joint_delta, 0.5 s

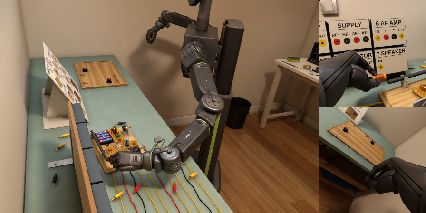R joints 119 104 -104 130 93 -69 3, 378 -359 182, 0 0 -100, 91 42 0, 0, tips 13 43 101, 22 44 103, 4 43 103, -9 35 51, -18 34 46. L joints -47 56 54 53 -23 53 120, 276 736 68, 74 -28 -62, -64 -56 -52, 2, tips 13 -29 104, 13 -50 105, 6 -38 53, -8 -36 47, -18 -35 43. Torso joints 646. Base. Camera 39 1409 679, 12 -87 -48, -98 -18 8

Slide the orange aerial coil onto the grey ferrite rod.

Rt501509493i497492497m500494496r500500499l500500500 L539507459454504513488498t502488496i502512496m500500500r500500500l500501500 B500500500
